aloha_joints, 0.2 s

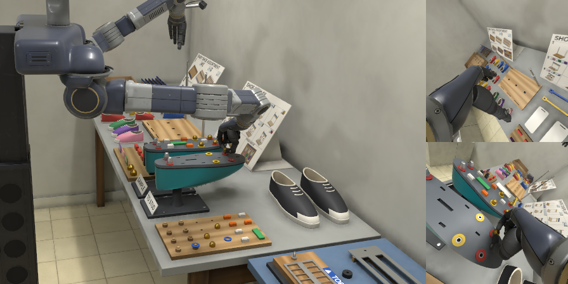R joints 12 88 -103 50 136 -65 -76, 555 18 160, -1 3 -100, -20 98 4, 5, tips 19 32 106, 19 60 108, 6 46 62, -10 43 56, -22 41 51. L joints 56 100 -57 54 44 -104 53, 540 559 429, -1 0 -100, -34 -94 0, 96, tips 15 12 123, 21 -106 124, 4 -106 125, -13 -107 122, -28 -104 102. Torso joints 642. Base. Camera -42 -1451 753, 33 88 -33, 94 -33 6
[0.980, 1.751, -0.996, 0.944, 0.762, -1.812, 0.929, 1.00, 0.015, 0.012, 0.123, 0.021, -0.106, 0.124, 0.004, -0.106, 0.125, -0.013, -0.107, 0.122, -0.028, -0.104, 0.102, 0.213, 1.539, -1.801, 0.872, 2.372, -1.138, -1.334, 0.05, 0.019, 0.032, 0.106, 0.019, 0.060, 0.108, 0.006, 0.046, 0.062, -0.010, 0.043, 0.056, -0.022, 0.041, 0.051, 0.642, 0.000, 0.000, 0.000]

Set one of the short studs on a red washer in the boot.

[0.980, 1.751, -0.996, 0.944, 0.762, -1.811, 0.928, 1.00, 0.015, 0.012, 0.123, 0.021, -0.106, 0.124, 0.004, -0.106, 0.125, -0.013, -0.107, 0.122, -0.028, -0.104, 0.102, 0.148, 1.514, -1.769, 0.749, 2.368, -1.275, -1.476, 0.00, 0.020, 0.040, 0.101, 0.020, 0.051, 0.103, 0.006, 0.046, 0.062, -0.010, 0.042, 0.056, -0.021, 0.041, 0.051, 0.642, 0.000, 0.000, 0.000]
